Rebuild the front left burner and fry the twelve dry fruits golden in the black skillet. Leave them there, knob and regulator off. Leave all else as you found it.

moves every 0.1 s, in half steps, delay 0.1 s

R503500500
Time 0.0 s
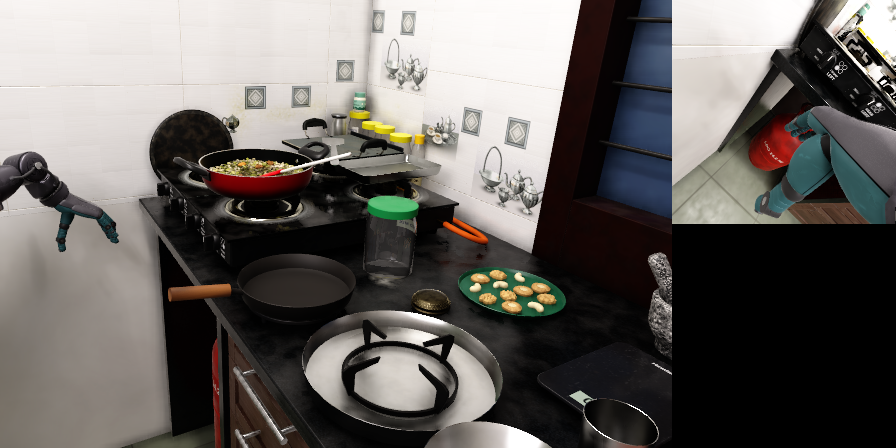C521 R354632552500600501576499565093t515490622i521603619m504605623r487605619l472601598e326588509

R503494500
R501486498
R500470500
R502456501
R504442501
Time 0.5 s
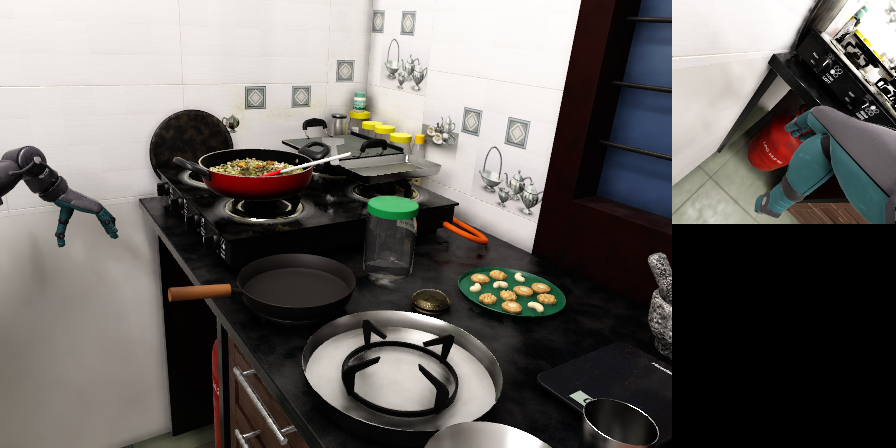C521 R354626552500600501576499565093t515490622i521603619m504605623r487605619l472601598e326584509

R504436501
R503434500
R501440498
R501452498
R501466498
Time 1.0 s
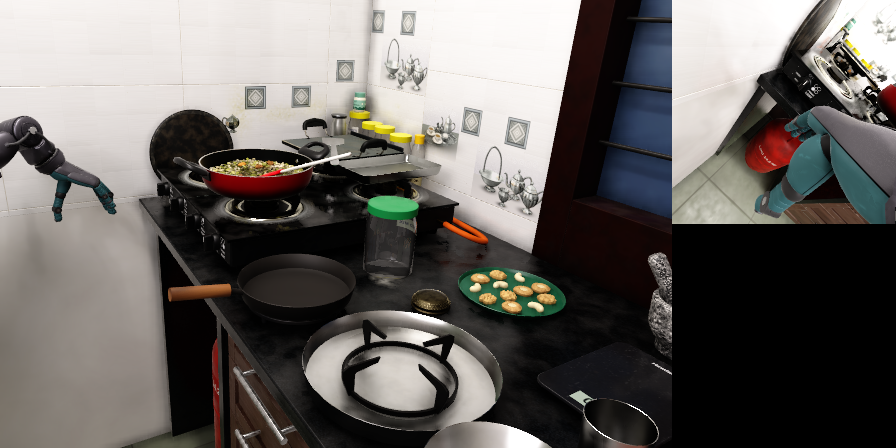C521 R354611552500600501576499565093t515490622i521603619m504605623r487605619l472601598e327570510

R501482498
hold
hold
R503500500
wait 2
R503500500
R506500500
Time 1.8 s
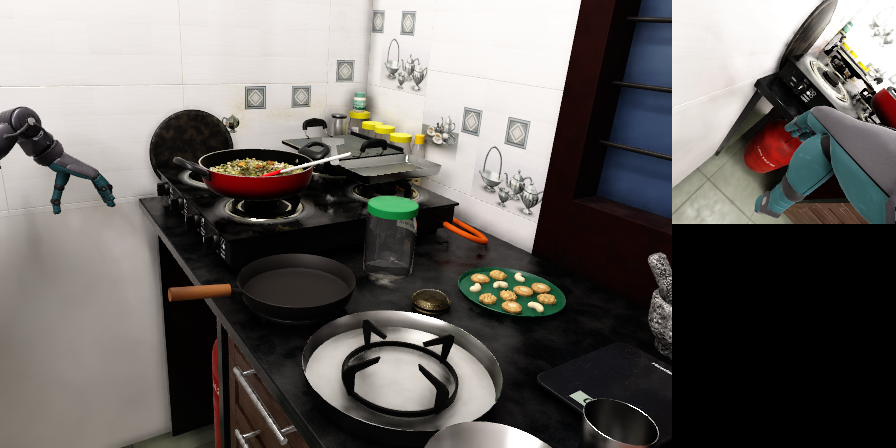C521 R354608552500600501576499565093t515490622i521603619m504605623r487605619l472601598e327568510

hold
hold
hold
R500496500
R501490498e497490500
R501482498
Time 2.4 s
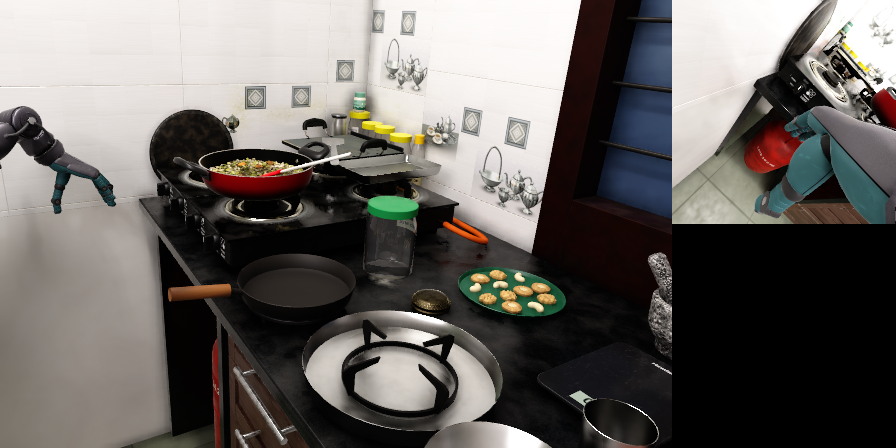C521 R355607552501600501576499565093t515490622i521603619m504605623r487605619l472601598e327567510

R503472500e502474501
R503464500e502464501
R503454500e502454501
R501450498e500450500
R501450498e500452500
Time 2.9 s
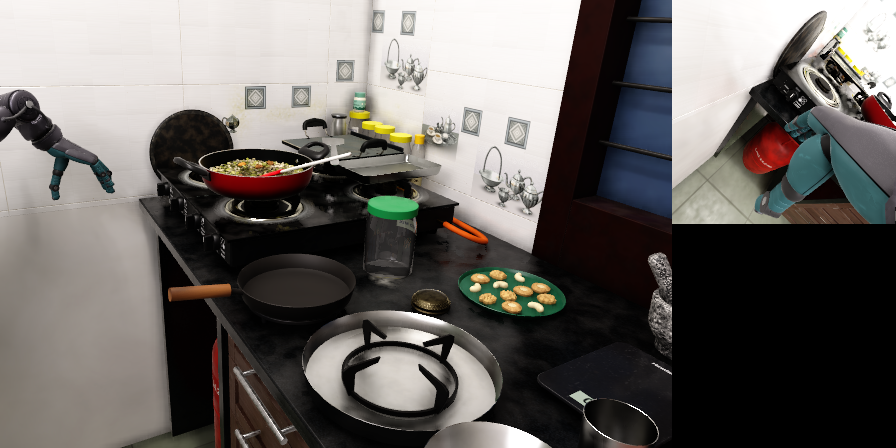C521 R355595552500600501576499565093t515490622i521603619m504605623r487605619l472601598e327557510

R503460500e499460502
R503460500e499460502
R503456500e500456500
R501462498e500462500
R501462498e500462500
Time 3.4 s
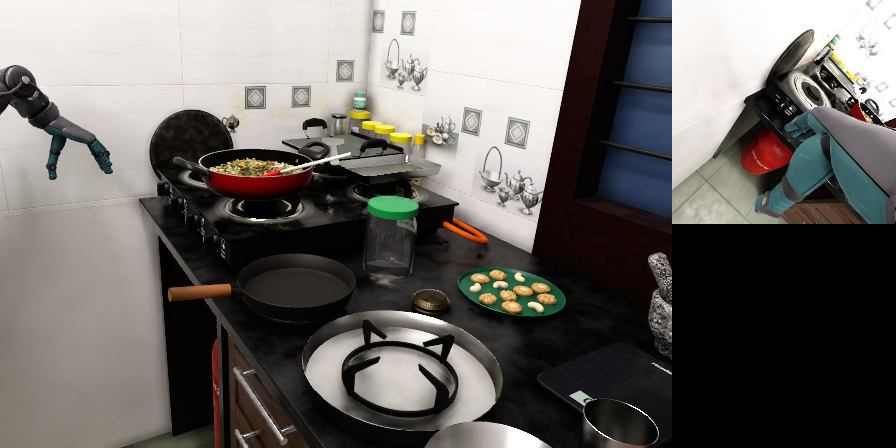C521 R355585552500600501576499565093t515490622i521603619m504605623r487605619l472601598e327546510

R503454500e500454500
R503454500e502454501
R503456500e502456501
R501456498e500456500
R501454498e500454500
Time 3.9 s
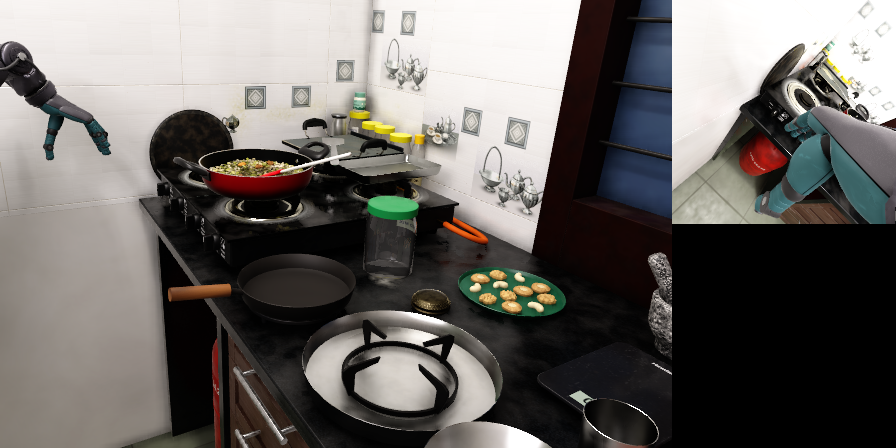C521 R355573552500600501576499565093t515490622i521603619m504605623r487605619l472601598e327534510

R503454500e500454500
R503460500e502460501
R503458500e500458500
R503462500e500460500
R503462500e499462502
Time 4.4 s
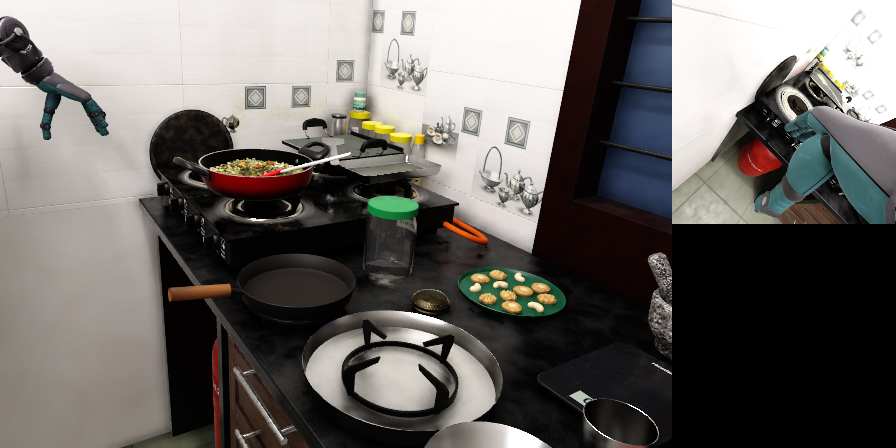C521 R355562552500600501576499565093t515490622i521603619m504605623r487605619l472601598e327523510

R501458498e500458500
R501454498e500454500
R503454500e500454500
R503460500e502460501
R503460500e502460501
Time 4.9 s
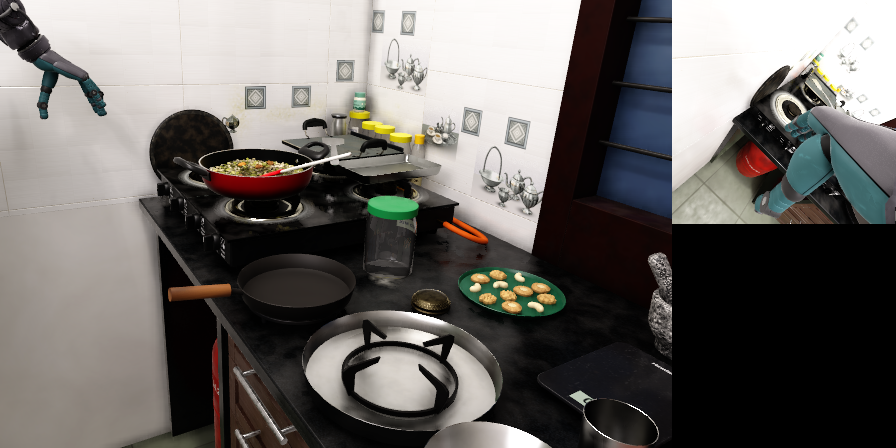C521 R355552552500600501576499565093t515490622i521603619m504605623r487605619l472601598e327512510

R503458500e500456500
R503462500e500460500
R501470498e500470500
R501480498
R503488500
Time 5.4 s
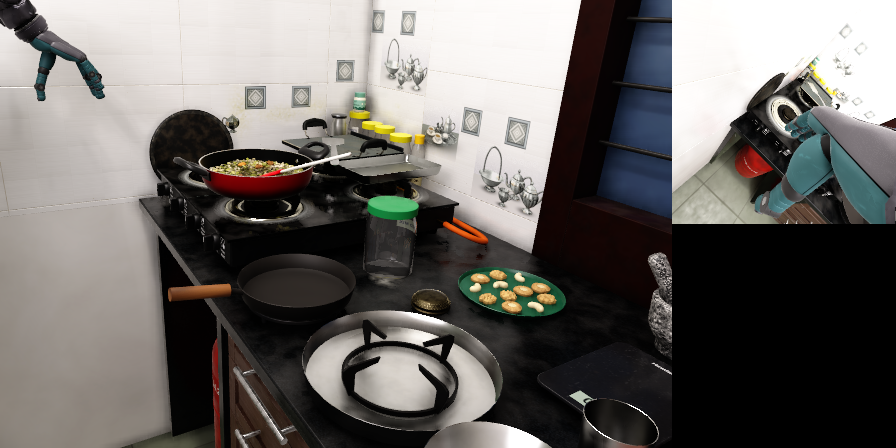C521 R354543552500600501576499565093t515490622i521603619m504605623r487605619l472601598e327503510

hold
hold
hold
B501500499
B506499493
B515497482
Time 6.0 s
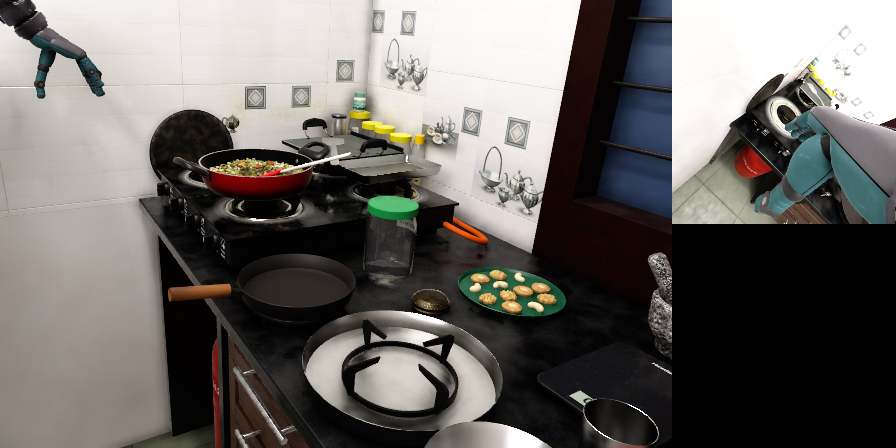C521 R355542552501600501577499564093t515490622i521603619m504605623r487605619l472601598e329502510

R507502501 B526495469
B536493458
B545490447
B552488438
B558487431
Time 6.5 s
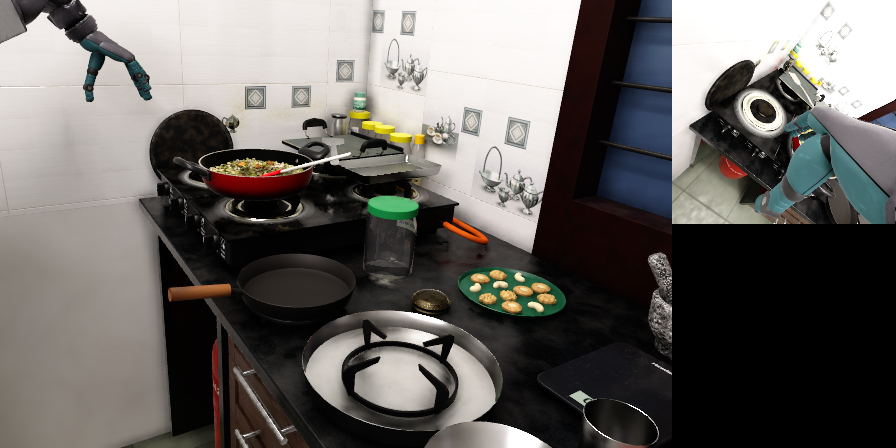C521 R401543545501600501586499550093t515490622i521603619m504605623r487605619l472601598e367503508

B562486426
B564484422
B566484421
B565484422
B562485425
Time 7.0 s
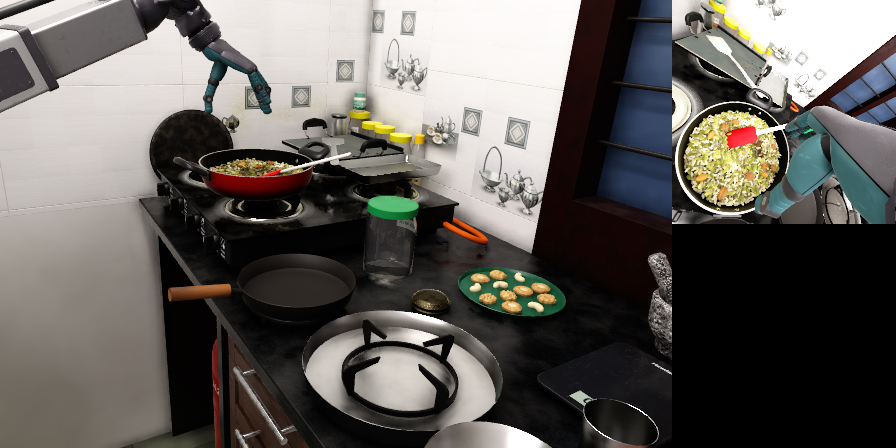C521 R465543520501600501596499527093t515490622i521603619m504605623r487605619l472601598e429502490

B557487430
B552489438
B545490447
B536492457
B526495468
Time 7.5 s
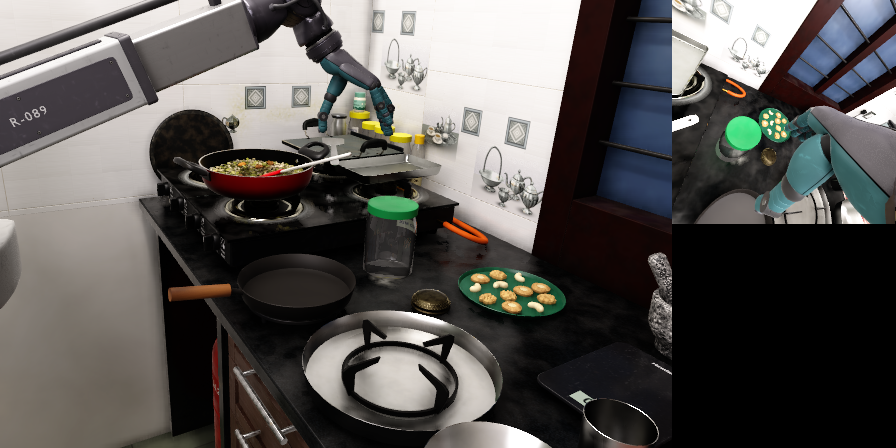C521 R517543484500600500600500505093t515490622i521603619m504605623r487605619l472602598e471502465

B516497481
hold
hold
hold
hold
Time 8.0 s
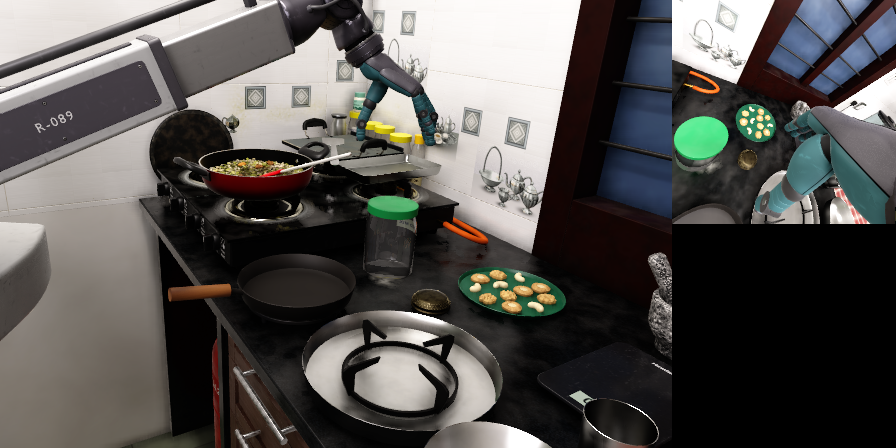C521 R526543476501600500600499500093t515490622i521603619m504605623r487605619l472602598e477502461

hold
R507506495500496500500t500502500i500498501m500498500r500498500l500498501
R511512494500490503500i500499500m500499500r500495500l500497502
R518524492500482503500t500513502i500494502m500496501
R526534488499476504500t500501500i500499500m500499500r500500499l500501499
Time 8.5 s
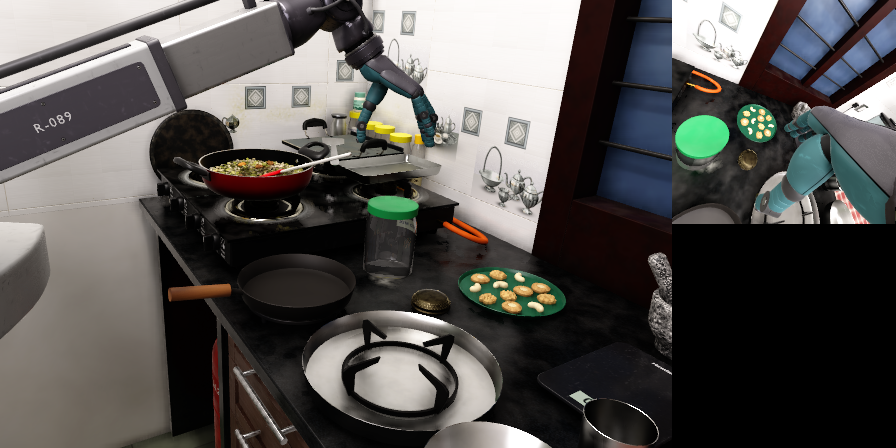C521 R527544475500600500600500505093t515492622i521602620m504604623r488602620l472599600e480504459

R532546485499468504500t500501500i500499500r500499500l500499500
R540554482499462504500t500514501i500492502m500495500
R541560480499458504500t500498499i500499500m500499500r500499500l501500500
R543564479500456503500t500500499m500499500l500500501
R543564479502456504500t500492499l500499501
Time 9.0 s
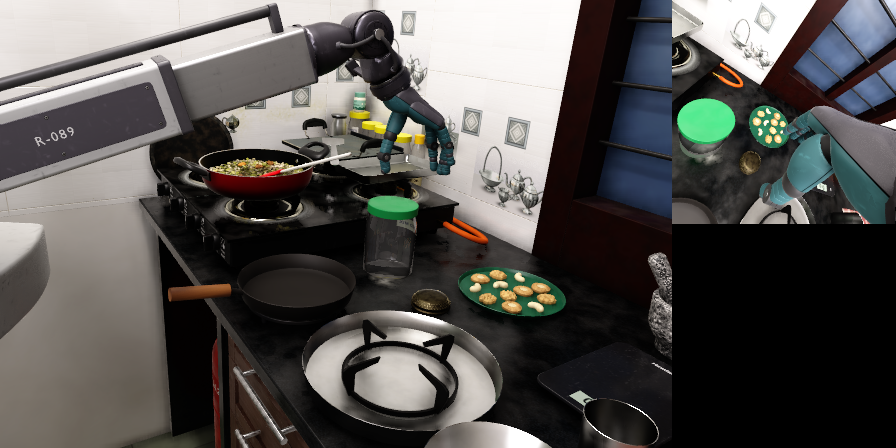C521 R536558472496600497593504537083t515500623i521597621m504600623r488600619l472599600e493516449

R541564480502456504500l500499500
R541566480502456501500
R540566479502456501500
R538566478503456500500
R538566478503456500500
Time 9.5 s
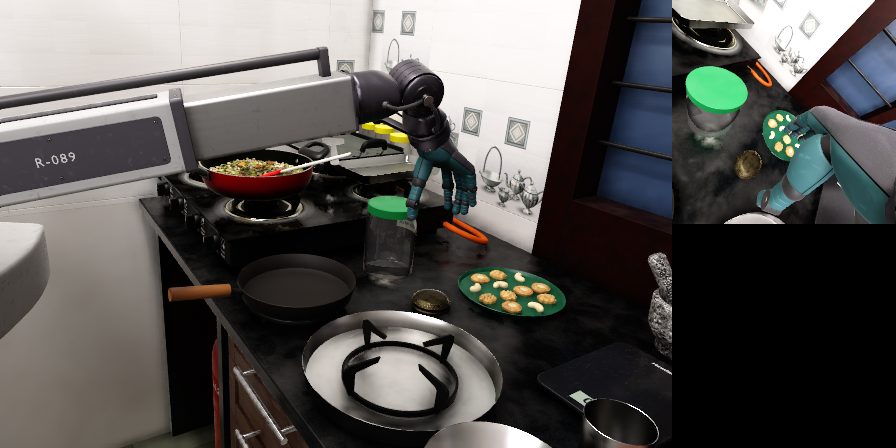C521 R547576467495600496570506571090t515495623i521599620m504600623r488600619l472598600e510530439

R538568478503454500500
R537568476504454498500
R535566475505456497500
R534562477505458497500
R528554480503464497500
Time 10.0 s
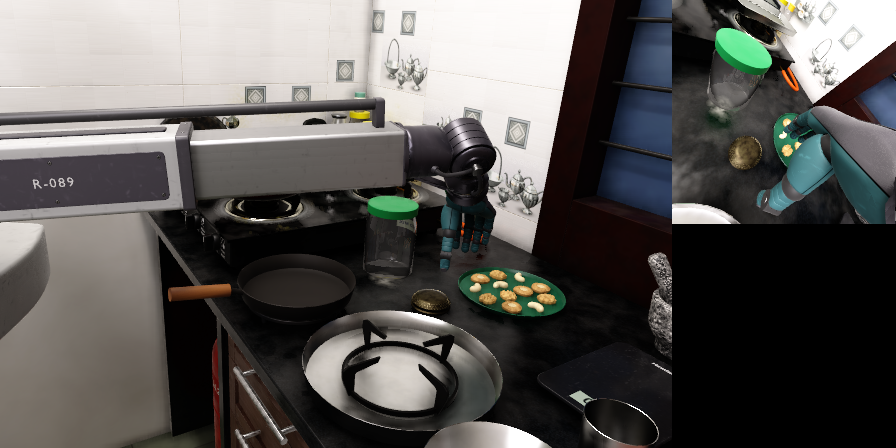C521 R556594461498600498536503593090t515495623i521599620m504600623r488600619l472598600e528546430

R523544483503472497500
R515530486504480498500
R511518491503488500500
R505508494501494498500
hold
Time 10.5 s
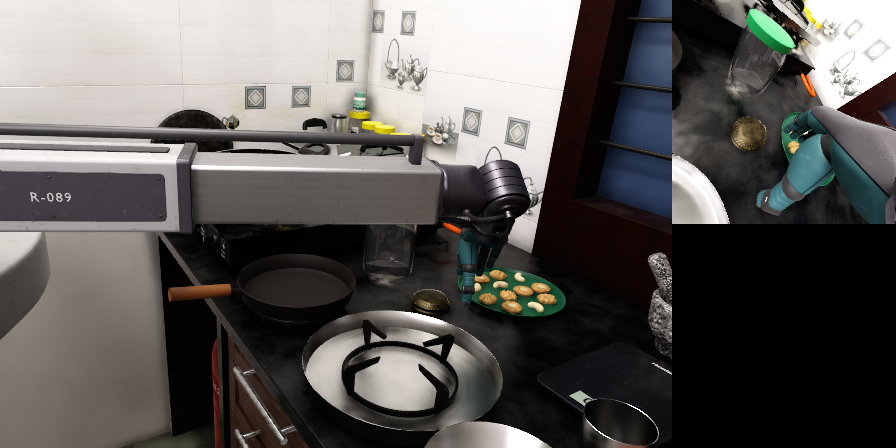C521 R561603458500600500516500599090t515495623i521599620m504600623r488600619l472598600e536553427

R500498497500500500500
hold
R499500502
R491506511
R480512523
R464524538503500500500
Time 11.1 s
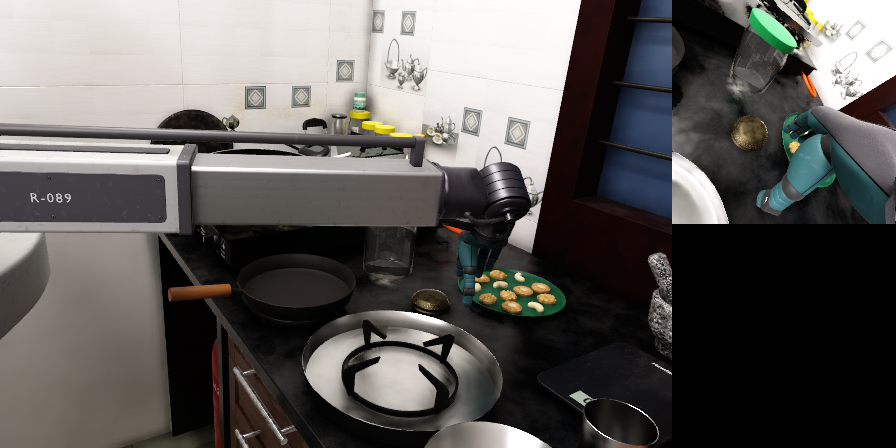C521 R560604460500600500516500599090t515495623i521599620m504600623r488600619l472598600e534554429

R452534551506500500500
R455538548
R464540538503500500500
R481540518
R495536506
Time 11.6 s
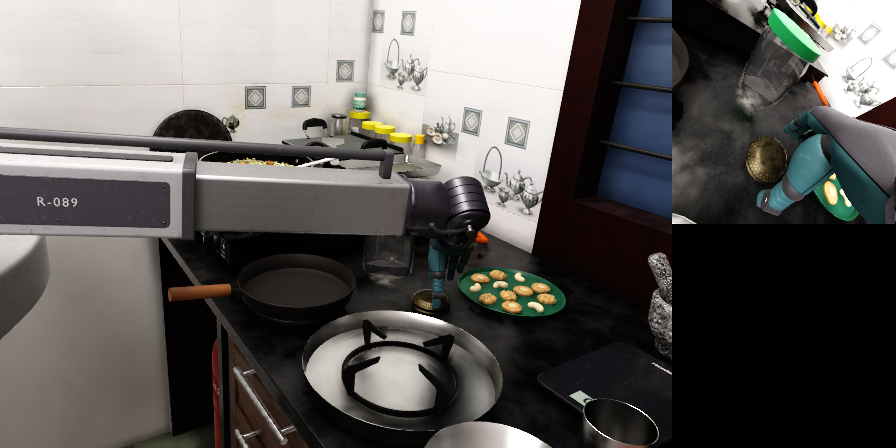C521 R550614471500600503516497599090t515495623i521599620m504600623r488600619l472598600e524564437

R500526500
R500518500
hold
Rt501501500
Rt501502500i500482503m500497500r500496500l500498501
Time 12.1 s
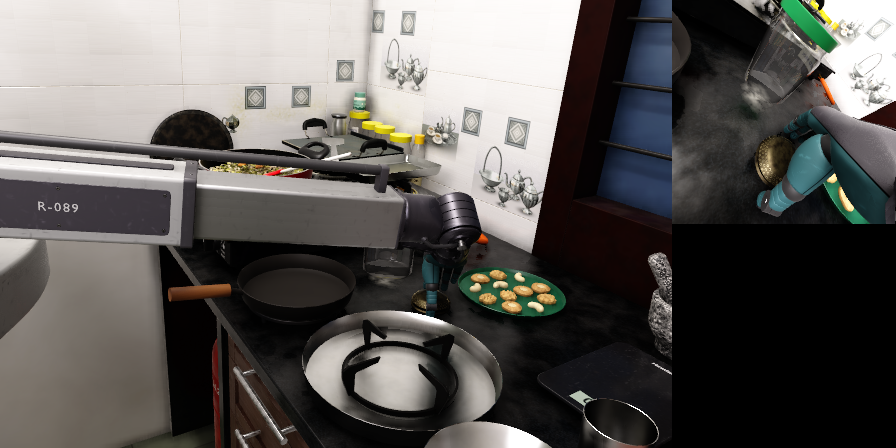C521 R549617472500600502516498599091t514494622i521599620m504600623r488600619l472598600e524567437

Rt501506500i500481503m500494500r500492500l500495502
Rt501509500m500491500r500490500l500492503
Rt501512500i500498500m500490500r500489500l500493503
Rt500512500m500489500r500489500
R501506498t500512500m500489500r500495500l500496502
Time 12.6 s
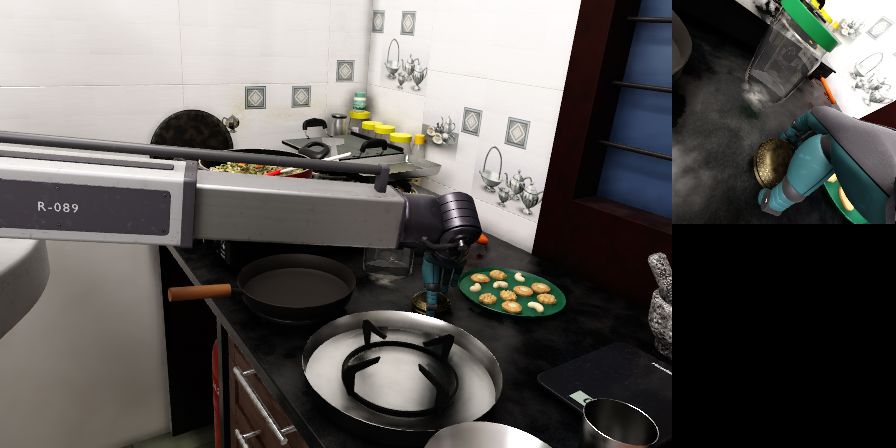C521 R549617471500600502516498599072t515499622i521583623m504589623r488587619l472590604e524567437

Rt500508501i499494500m500500499r500495500l500494502
Rt501525499i499483499m500498499l500494502
Rt503542492i499474497m500492498
Rt503548489i499473496m500490498
Rt504549487i499467494m500486498r500499500l500499500
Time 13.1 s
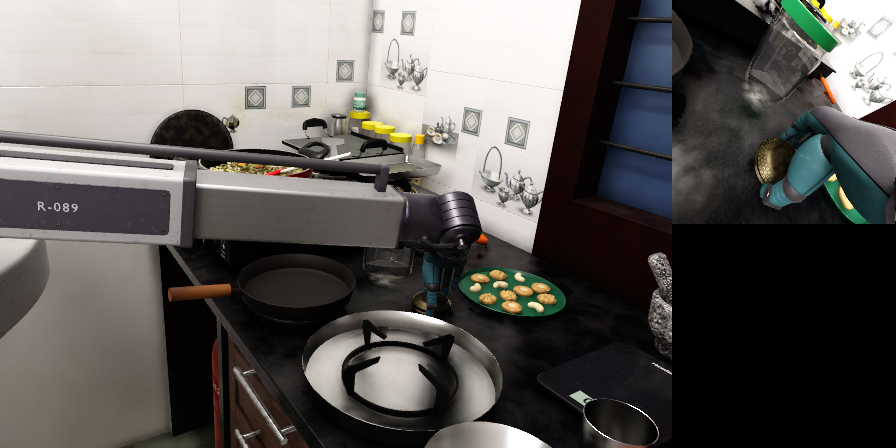C521 R549617471500600502516498599064t515504623i521583623m504584622r488581619l472583606e524566437

Rt504549485i499466494m501485498r500496500l501496501
Rt504549485r500493500l501494501
hold
Rt503547485i499464493m501483497r500494499
R502502501503500500500t503545486i499465494m500484497
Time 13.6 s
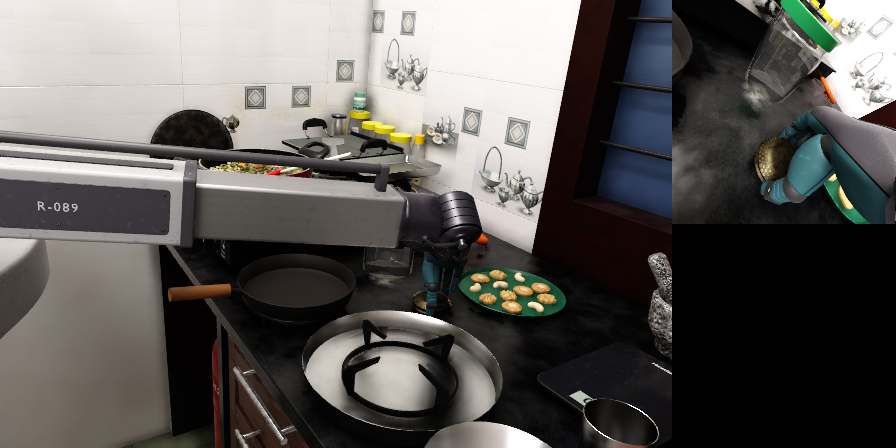C521 R549617471500600501516499599063t515506624i521584623m504585623r487577619l473576607e524566437

R502490501502500501500t502544487i499466494
R500470503500502500500t502541488i499468495m501485497
R499448507t501539490i499471496r501496500
R497426516503504500500t500537491i499472497m501486498r501497500
R494408522504508501500t500535491i499471496
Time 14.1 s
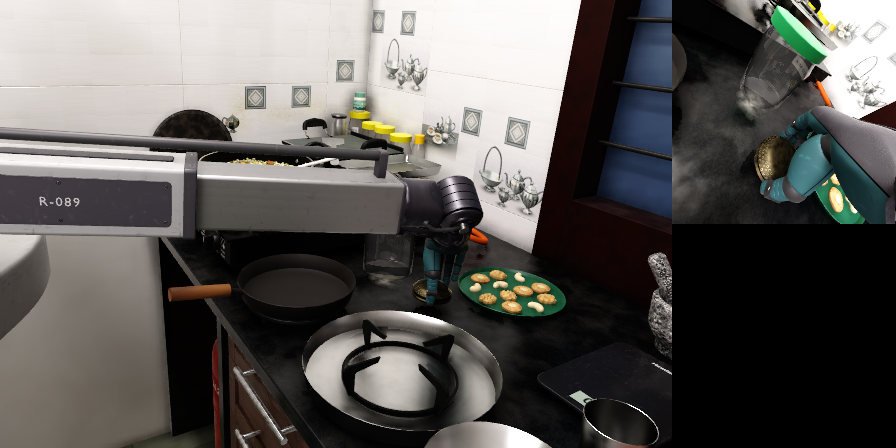C521 R549608474500600502518499598063t516506624i522584623m504585623r487577619l473576607e524558439

R489396530506510502500t500534492m500487498
R481390542506512502500
R474390551506512502500
R465392558507512504500
R457400561506512505500
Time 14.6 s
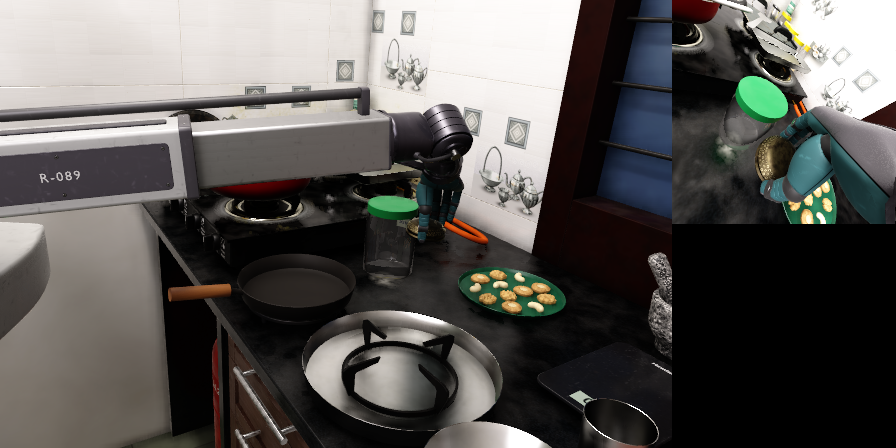C521 R543580486498600507528494596063t516506624i522584623m504585623r488577619l473576607e516535448

R449406567505510507500
R442414572503510505500
R437424575502508507500
R429436578501508508500
R423446582501508508500t499534492i498470496m501486498
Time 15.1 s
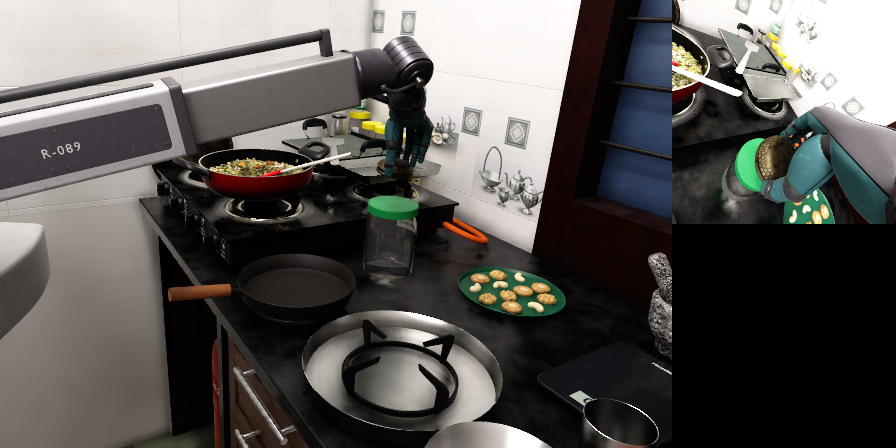C521 R527559505493599509537494593063t516506624i522584623m504585623r488577619l473576607e502517464

R417456582499508507500
R413464584498508509500
R412474585496506507500
R409482585495506506500t500535491
R408492584495508503500
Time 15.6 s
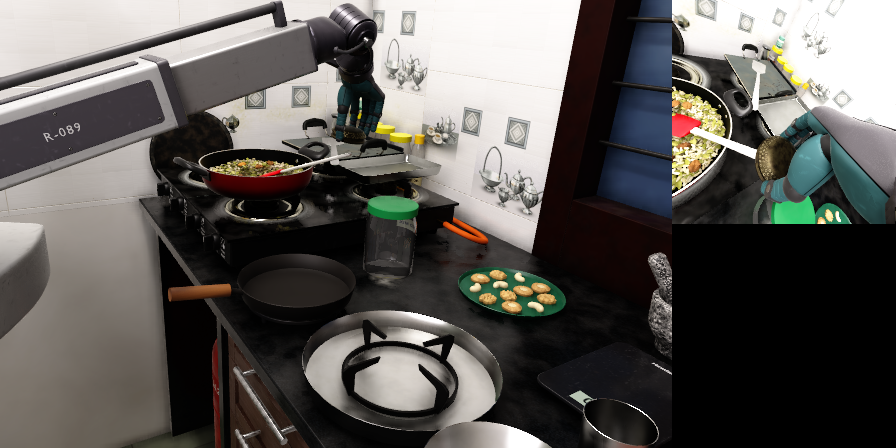C521 R503550528487599506543500590064t515506624i521584623m504585623r488577619l473576607e482509484

R406498583495508503500
R405504581493506502500
R404510578493506499500
R403516580494508498500
R403520580494510495500
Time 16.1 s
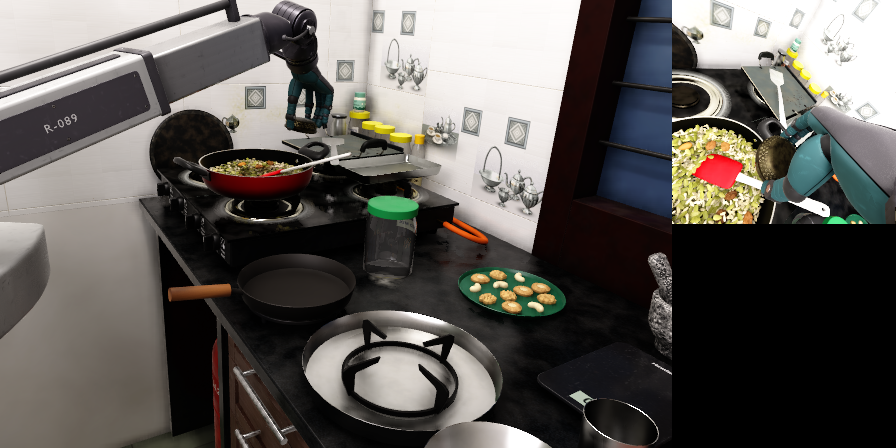C521 R478553550488599501550506586064t515506624i521584623m504585623r488577619l473576607e458510505

R404524578495508493500
R404528576498508490500
R406532574499510489500
R406536574501510487500
R408540568502508489500
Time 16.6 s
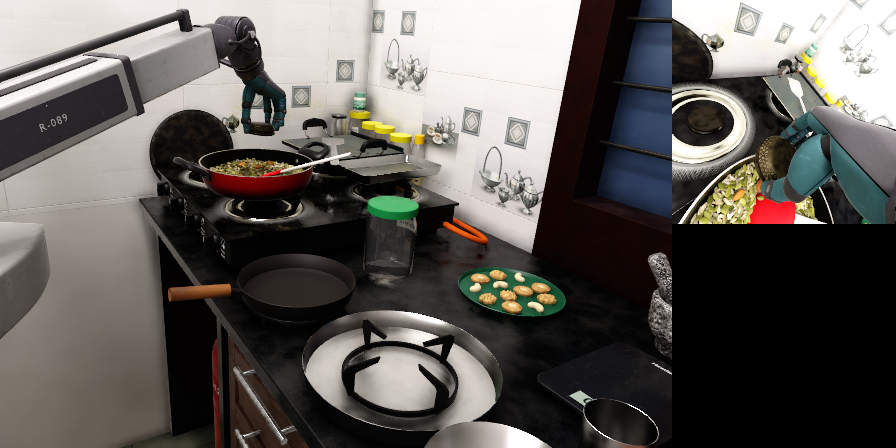C521 R452561571497600499558503582064t515506624i521584623m504585623r488577619l473576607e430517525

R412546561505508491500
R424546550505508494500
R437544538505506497500
R453534526504504498500
R468526515503504500500
